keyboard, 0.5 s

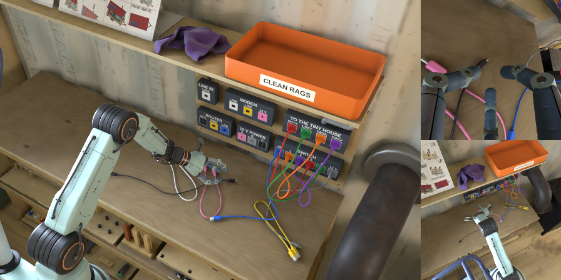R 34 1236 1086, 83 55 4, 28 -36 -89, 32, tips 0 -24 146, 21 12 146, -21 12 146. Base. Camera 1298, 0 70 72, 100 0 0

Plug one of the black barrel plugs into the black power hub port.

> d24 f19 w9 e9 x1
